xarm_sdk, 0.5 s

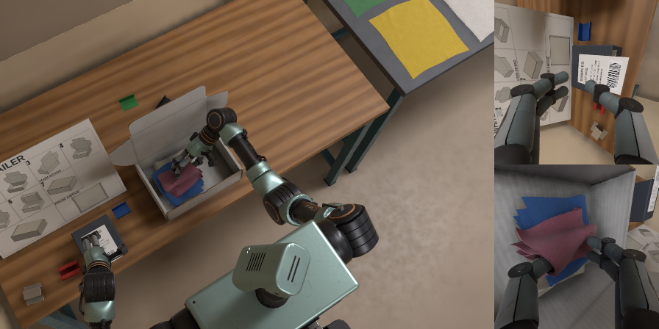R 556 -57 865, -8 67 -74, 3 74 67, 28, tips 0 -23 146, 12 22 146, -12 22 147. L 450 271 977, 64 -15 -76, -76 1 -65, 22, tips 0 21 145, 12 -19 147, -12 -19 146. Base. Camera -24 190 2476, 28 -25 -93, -55 -84 6
right.set_servo_cartesian([555.8, -57.1, 865.1, 137.6, -4.5, -178.1])
right.set_gripper_position(187)
right.move_thumb(0.0, -22.8, 145.6)
right.move_index(11.5, 22.0, 146.3)
right.move_middle(-11.5, 22.1, 146.6)
left.set_servo_cartesian([449.9, 270.9, 976.6, -139.5, -6.2, -95.7])
left.set_gripper_position(151)
left.move_thumb(0.0, 20.5, 145.5)
left.move_index(11.5, -19.0, 146.7)
left.move_middle(-11.5, -19.0, 146.4)
base.move(0.0, 0.0, 0.0)

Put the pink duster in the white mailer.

right.set_servo_cartesian([556.6, -61.4, 862.6, 137.7, -4.5, -178.2])
right.set_gripper_position(107)
right.move_thumb(0.0, -15.7, 145.6)
right.move_index(11.5, 16.4, 146.3)
right.move_middle(-11.5, 15.2, 146.7)
left.set_servo_cartesian([449.7, 270.7, 976.8, -139.5, -6.2, -95.7])
left.set_gripper_position(154)
left.move_thumb(0.0, 20.7, 145.0)
left.move_index(11.5, -18.9, 146.7)
left.move_middle(-11.5, -19.0, 146.5)
base.move(-0.1, -0.2, 0.0)
